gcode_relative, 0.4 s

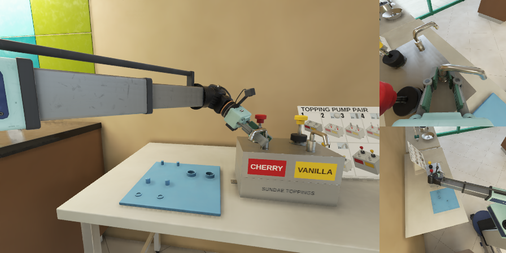R 649 596 961, 71 -44 -55, -56 -82 -7, 21. Base. Camera 507 38 1100, -16 97 -19, 99 16 1

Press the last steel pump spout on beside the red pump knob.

G91 G1 X0.3 Y-0.1 Z0.4 A-0.4 B0.2 C4.1 S0.0
